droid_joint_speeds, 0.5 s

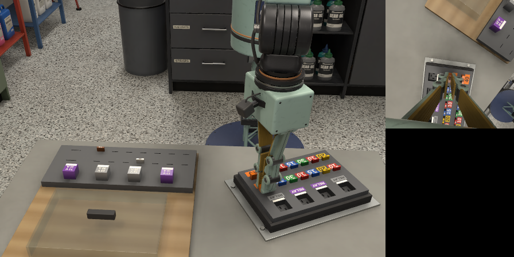R joints 5 67 66 0 47 -119, 1016 -84 63, 0 0 -100, -91 -42 0, 7. Torso joints 285. Base. Camera 1729 -198 659, -84 -5 -55, -6 100 0

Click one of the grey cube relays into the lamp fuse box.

[0.00, 0.00, 0.00, 0.00, 0.00, 0.00, 0.89, 0.000, 0.000, 0.000, 0.000]
